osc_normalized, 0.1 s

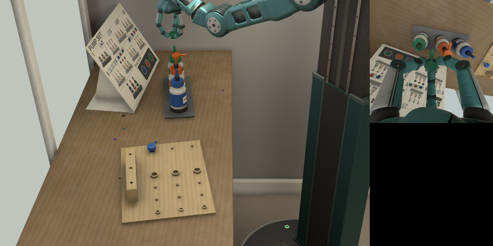R 224 -557 250, 0 1 -100, 74 67 0, 22, tips 0 -20 152, 17 10 151, -17 10 151. Base. Camera 1084 1072 1094, -40 -73 -56, -86 51 -5

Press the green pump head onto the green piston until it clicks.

[-0.026, -0.041, -0.029, 0.000, -0.001, -0.025, 0.90, 0.000, 0.000, 0.000, 0.000, 0.000, 0.000, 0.000, 0.000, 0.000, 0.000, 0.000, 0.000]
